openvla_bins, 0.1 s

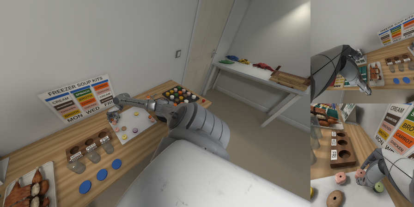R -346 151 866, 0 90 44, -100 1 -2, 19, tips 15 26 134, 17 75 135, 7 47 79, -11 44 70. L -419 74 108, 0 73 68, 86 35 -37, 104, tips 9 10 133, 25 -112 135, 6 -113 135, -11 -113 131. Base. Head -59 43. Camera 765, 0 -73 -68

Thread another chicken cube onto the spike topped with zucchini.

128 128 128 128 128 128 66 128 127 128 128 129 128 128 128 128 128 128 128 128 128 128 128 128 128 255 128 128 128 128 128 128 128 128 128 128 128 128 128 128 128 128 128
